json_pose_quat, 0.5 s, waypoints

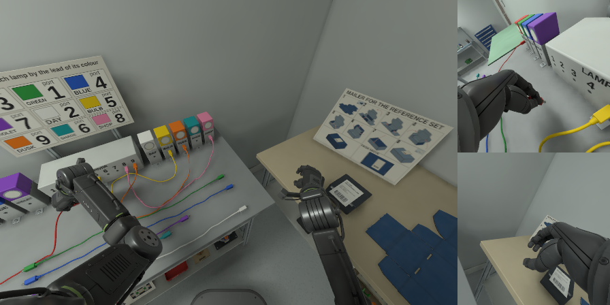R 465 -234 1015, 52 3 -86, 76 -48 44, 22, tips 13 22 105, 20 56 106, 5 57 105, -8 34 55, -18 32 50. L 429 555 919, 23 12 -97, 45 -89 0, 0, tips 10 -39 102, 18 -35 102, 5 -58 109, -8 -36 47, -19 -35 43. Base. Head 0 48. Camera 132 0 1513, 67 0 -74, 0 -100 0
{"right": {"position": [0.465, -0.234, 1.015], "rotation": [0.126, 0.826, 0.495, 0.237], "gripper": 0.022, "thumb": [0.013, 0.022, 0.105], "index": [0.020, 0.056, 0.106], "middle": [0.005, 0.057, 0.105], "ring": [-0.008, 0.034, 0.055], "little": [-0.018, 0.032, 0.050]}, "left": {"position": [0.429, 0.555, 0.919], "rotation": [0.030, -0.965, -0.228, -0.125], "gripper": 0.000, "thumb": [0.010, -0.039, 0.102], "index": [0.018, -0.035, 0.102], "middle": [0.005, -0.058, 0.109], "ring": [-0.008, -0.036, 0.047], "little": [-0.019, -0.035, 0.043]}, "base": [0.000, 0.000, 0.000], "head": [0.001, 0.837]}

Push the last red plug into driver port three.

{"right": {"position": [0.465, -0.234, 1.016]}, "left": {"position": [0.419, 0.539, 0.869], "rotation": [0.018, -0.983, -0.130, -0.129], "thumb": [0.014, -0.051, 0.096], "index": [0.018, -0.034, 0.101], "middle": [0.005, -0.037, 0.100], "ring": [-0.009, -0.036, 0.047], "little": [-0.018, -0.035, 0.043]}}
